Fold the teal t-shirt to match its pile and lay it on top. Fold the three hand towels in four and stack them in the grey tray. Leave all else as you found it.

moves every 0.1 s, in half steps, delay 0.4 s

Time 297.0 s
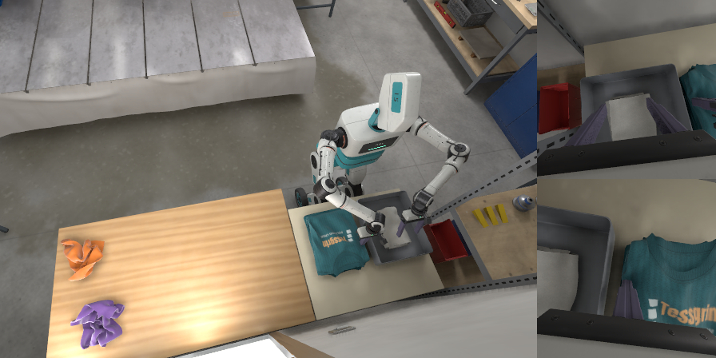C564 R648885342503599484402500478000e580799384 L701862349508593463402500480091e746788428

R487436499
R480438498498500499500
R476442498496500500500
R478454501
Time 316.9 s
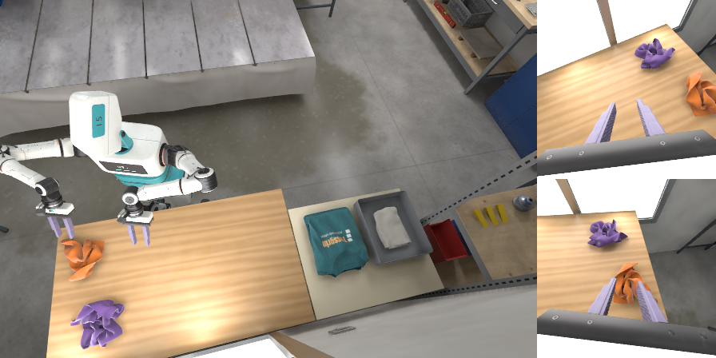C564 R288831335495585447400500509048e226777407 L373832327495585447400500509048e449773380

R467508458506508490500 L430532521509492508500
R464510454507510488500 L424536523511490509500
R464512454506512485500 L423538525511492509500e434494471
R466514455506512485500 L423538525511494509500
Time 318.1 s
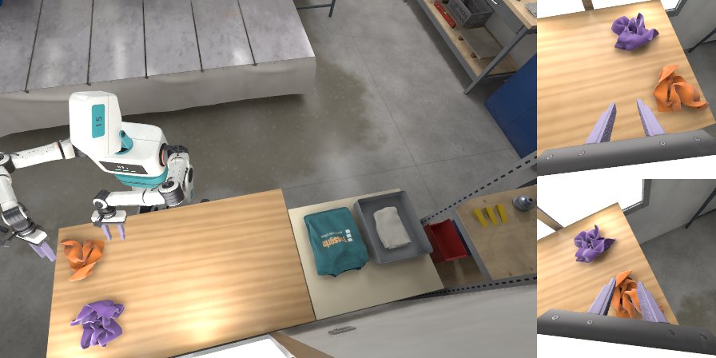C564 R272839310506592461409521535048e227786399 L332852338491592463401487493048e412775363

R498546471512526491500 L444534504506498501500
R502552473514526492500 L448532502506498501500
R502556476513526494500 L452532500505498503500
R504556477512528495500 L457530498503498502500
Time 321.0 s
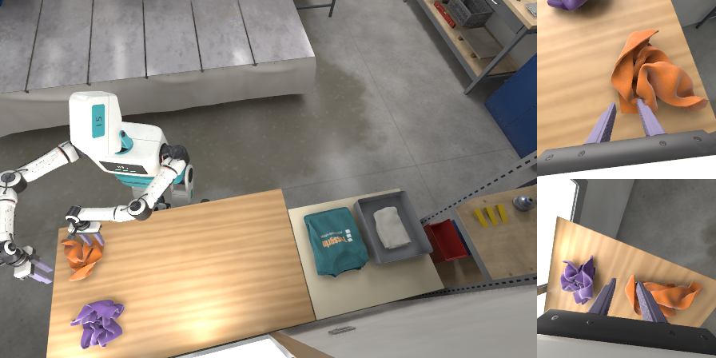C564 R267855296517595474464530588048e236794386 L294890339498596474400497495048e370817362

hold
L500504500497506501500
L499512497495512504500
L499516497495514504500
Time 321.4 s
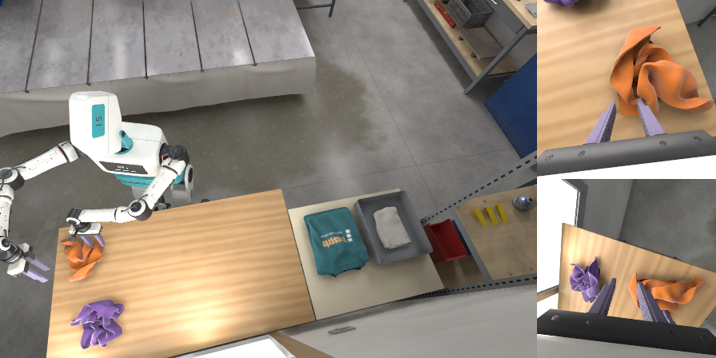C564 R266853296519594473467532589048e235793387 L294891339498596474400497495048e370817362

L499516495497514501500
L498514492500512500500
L498512487500508500500
L499508490500506500500
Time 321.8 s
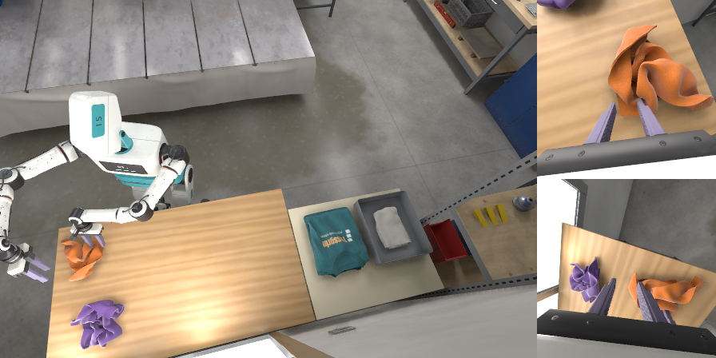C564 R266853296519594473467532589048e235793387 L294893339494596471400495502048e372818361

hold
hold
hold
hold
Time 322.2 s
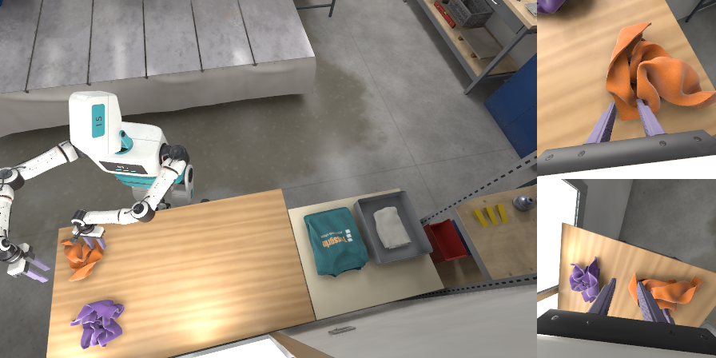C564 R266853296519595473467532589048e235793387 L294895337492596472401495509048e373819361

hold
L498502499
L499504497
L500504500
L500504500500500500497
L500504500
L500506500500500500490
hold
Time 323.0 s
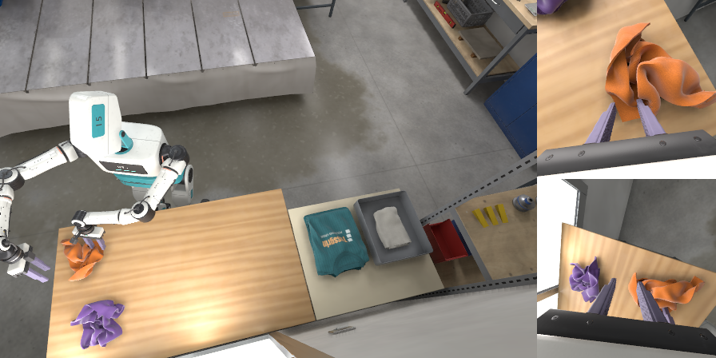C564 R266853296519594473467532589048e235793387 L293896336492596472401495510048e373820361

hold
hold
L503506499500500500493
hold
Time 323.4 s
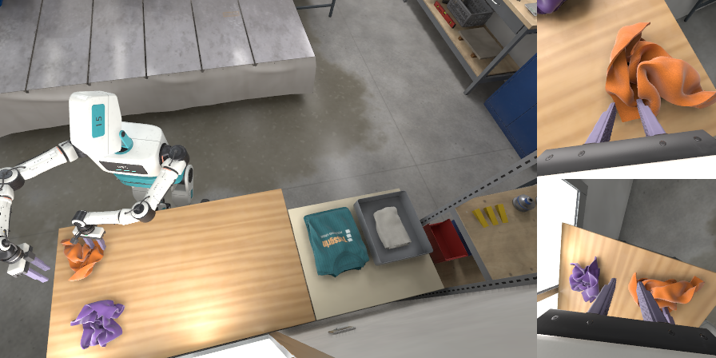C564 R266853296519594473467532589048e235793387 L293896336492595472401494510041e373820361

L500506500501500498492
hold
L497506501501500498491
hold
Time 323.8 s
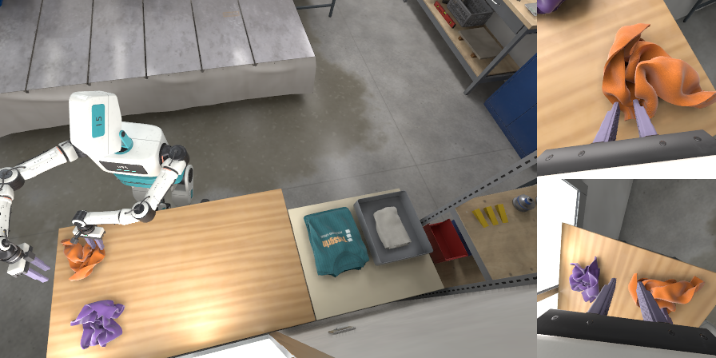C564 R266853296519594473467532589048e235793387 L293896336491595471401494510032e373820361

L497508501500500500492
L496508500500500500492
L495508501501500498495
L495506501
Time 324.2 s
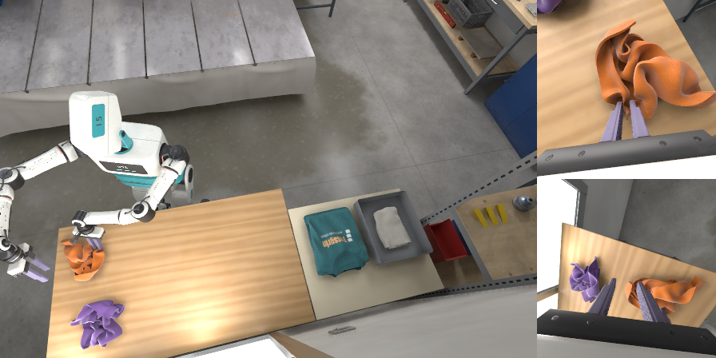C564 R266853296519594473467532589048e235793387 L293896336491595472401494510016e373820361

hold
L495508501
L494506503
hold
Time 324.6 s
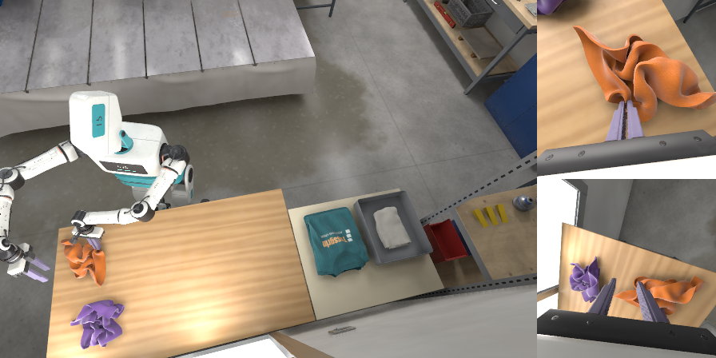C564 R266853296519594473467532589048e235793387 L292896336492595471401495510006e371820361

hold
hold
R497494501501504498500 L502488501501500503500
R497488501504508498500 L507468500501500505500
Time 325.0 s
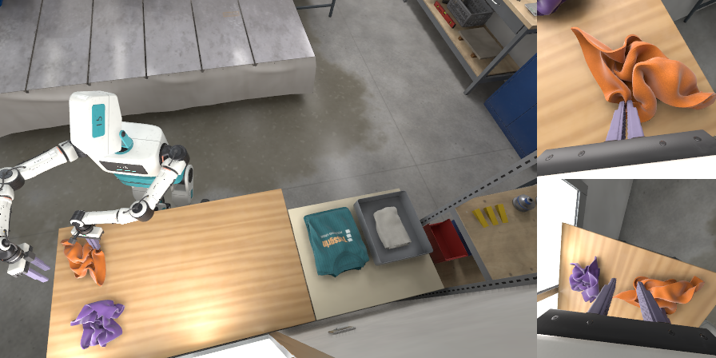C564 R266853296519594473467532589048e235793387 L291896336492595471401495510006e371820362

R498478503505510496500 L517442498
R499472506504510493503 L524422495501502503500
R497470510504508493500 L530416497500506500500
R497472512505506491504 L534418497499508497500
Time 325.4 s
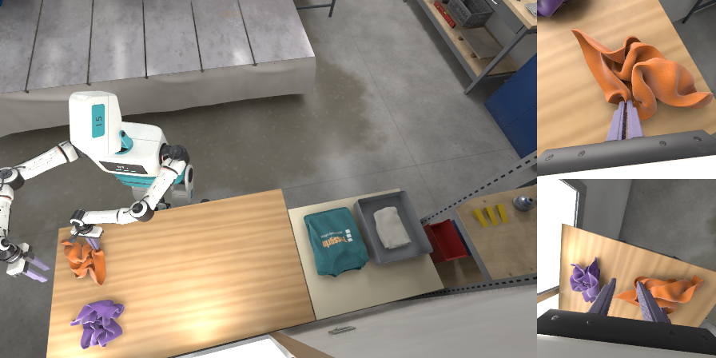C564 R265852296519595474470531590048e235793387 L292893336490595471401493510005e373818360

R499472513506506490500 L539418497499512495500
R498472515505506487500 L540420498499516495500
R498472515505506487500 L540422498497518494500
R495472516506504485504 L542422499497520494500
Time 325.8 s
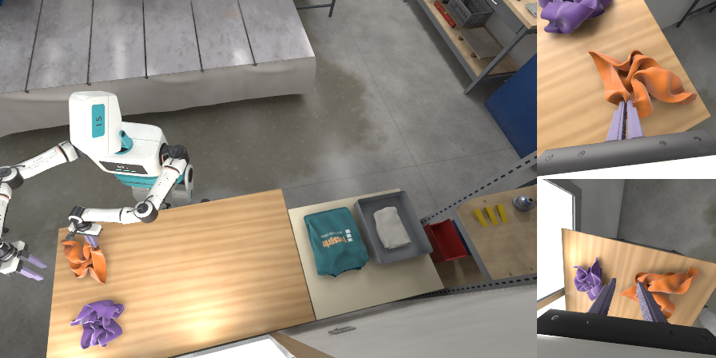C564 R265846298523594476477529593052e235791388 L298875336488595471401492514005e381809357

R495474516506504485500 L542422499497522494500
R494476518506506485500 L542424499496522491500
R497474521506506485500 L544424500496524491500
R499472522506506485504 L543424502496528491500
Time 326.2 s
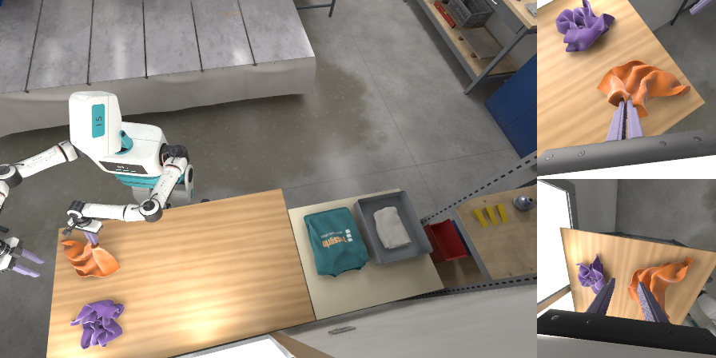C564 R265840301530593478483528595056e234790389 L306859335489595471403496525005e388802356

R503474523506506482500 L543428502495530488500
R505476524506506482500 L540434503494530487500
R504478525506506485500 L538438502495528488500
R506478525505506484500 L538440502496528486500
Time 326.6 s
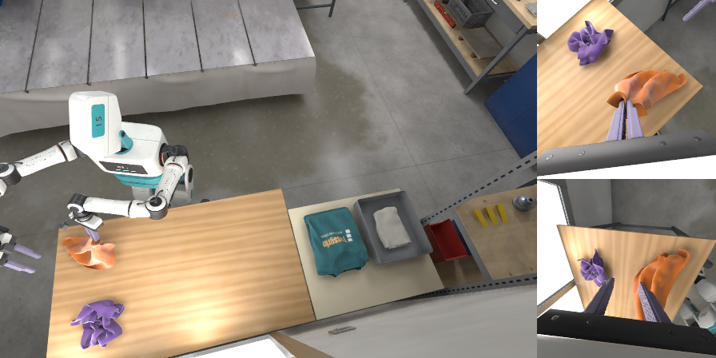C564 R264834306541589481491524597060e231790391 L317840335488595470411503545005e399791357

R509480524505504484500 L537442501496530486500e524456519
R508482526504504486504 L535444504495530488500e526452522
R510484527504504486500e480500526 L536442502495530488500e525458521
R512486528505504484505 L537442503496530486500e525456524
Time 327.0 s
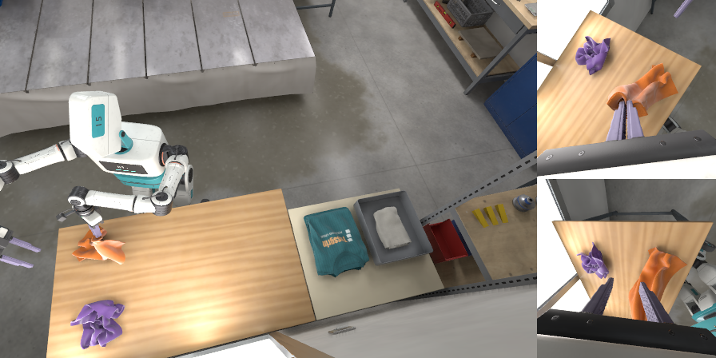C564 R265828311551584482499521598060e227791395 L326826336490594469423513563005e404784359

R512490528505506484500 L537442503496530486500e525454528
R513492529503506483500 L537442503496528486500e527454534
R521494531503504483500 L542438504496528486500e528450539
R529498533504506481500 L545434503495530488500e529456538
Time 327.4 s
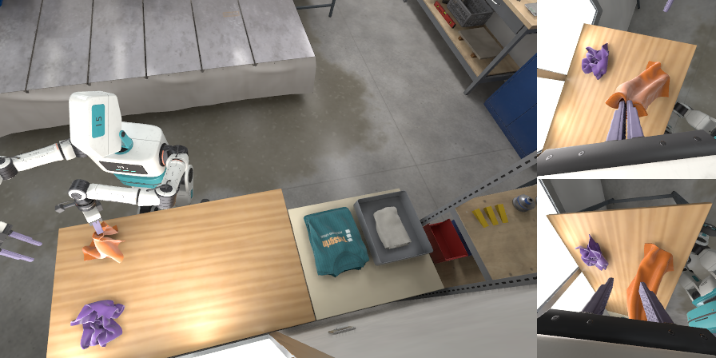C564 R267825316558579483504518598065e224792399 L333815336492594468439521576005e409776362

R543500537502506480500 L546434504495530488500e529462538
R557500540501506482503 L548434505496530486500e526460543
R570498543501506482500 L548436505496528486500e524458546
R576498544501504482504 L547438502495526488500e520464544
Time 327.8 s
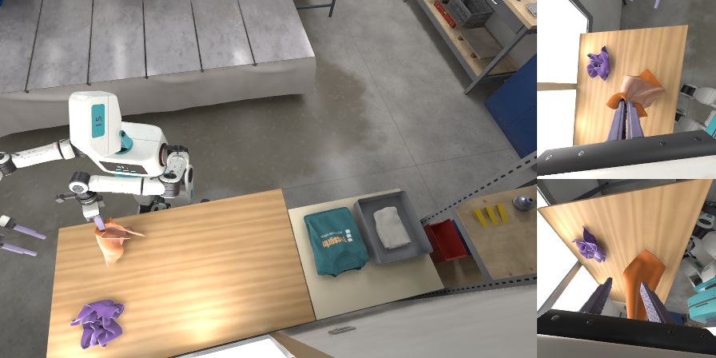C564 R271824323567572482510515598065e219794406 L342801337494594467459528587005e415766370

R579500544500504484500 L543444502495524488500e515472539
R580498542502504485500 L539448500497522489500e511476537
R581498540502504485500 L537448501497522489500e507480527
R577498538499504486500 L535450500496520491500e506488517
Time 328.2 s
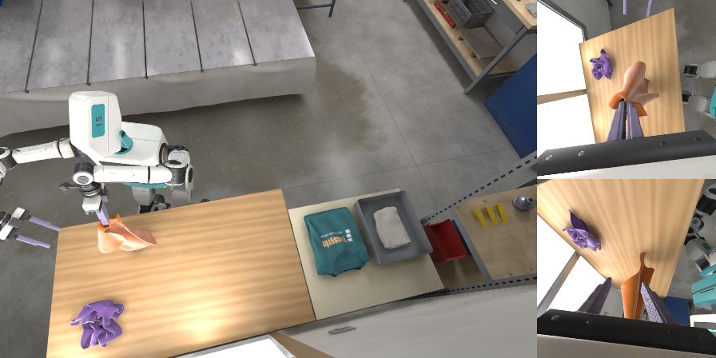C564 R284823332575562479517512598069e214799415 L352787338495594465482533592005e421757379

R562500532500504488500 L528462500498516492500
R544500523500502493500 L521474500499512495500
R522500513500500496500 L510486499
hold
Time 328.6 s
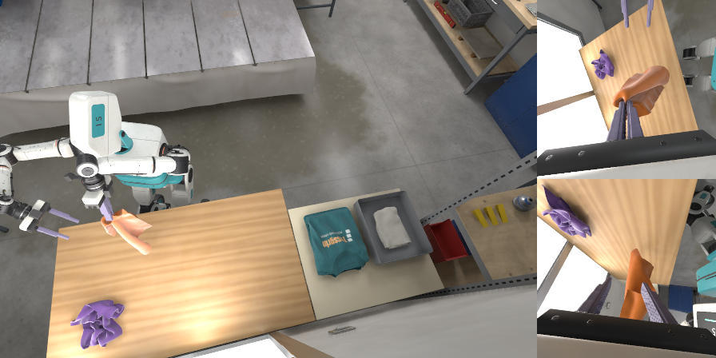C564 R302823341581554477522509597069e212801421 L361775339496593464501536593005e423751386

hold
hold
hold
hold
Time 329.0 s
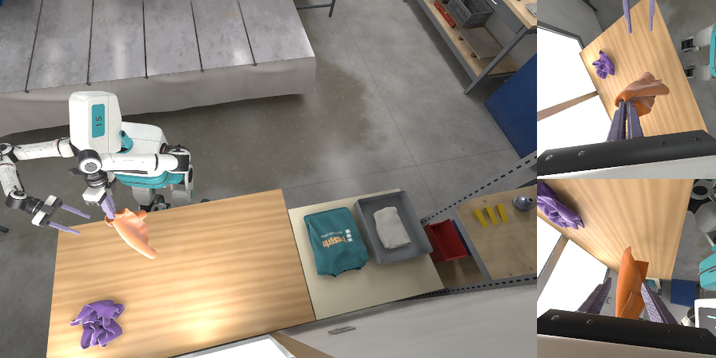C564 R310823345583549475524508597069e211802423 L365770339496593463508537593005e424750388

hold
hold
B500500504
B500500516
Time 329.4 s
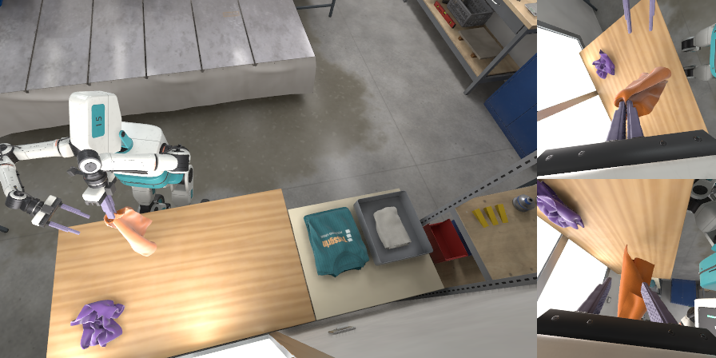C564 R310823345583549475524508597069e211802422 L365770339496593463508537593005e424750388

B500500532
R504500498 L504500500 B500500548
B500500559
B500500564
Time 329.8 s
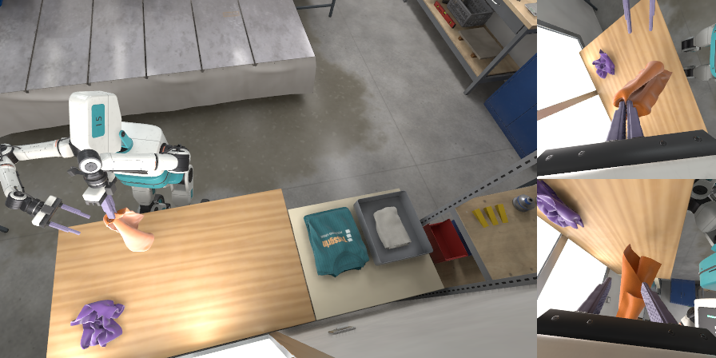C564 R312823345584549477522508597069e212802420 L367770339497593463506537593005e425750390

B500500562
B500500554
B500500541
B500500524
